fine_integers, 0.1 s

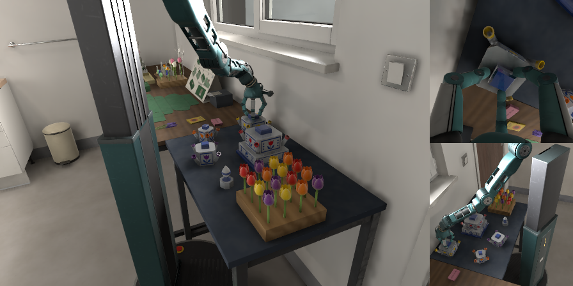R 323 457 82, 0 0 -100, -91 -41 0, 50, tips 0 -33 152, 29 17 152, -29 17 152. Base. Camera 242 -840 608, -8 88 -46, 100 6 -7
32326,45686,8155,26335,-17060,-19,4974,0,-3260,15216,2864,1654,15192,-2929,1691,15196,0,0,0

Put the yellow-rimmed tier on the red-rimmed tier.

32306,45685,7882,26355,-17072,-20,4311,0,-2856,15216,2632,1493,15194,-2698,1531,15198,-1,0,-2
